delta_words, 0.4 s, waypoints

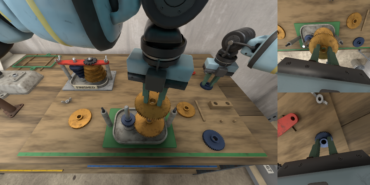R 345 363 381, -1 100 0, 97 1 -25, 24. L 37 217 167, 0 100 0, 96 0 -26, 25. Base. Head 0 49. Camera 396, 0 75 66, 100 0 0

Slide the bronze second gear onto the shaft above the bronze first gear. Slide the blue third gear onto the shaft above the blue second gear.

R down 2 tipaway 0 close 24 L down 16 close 25
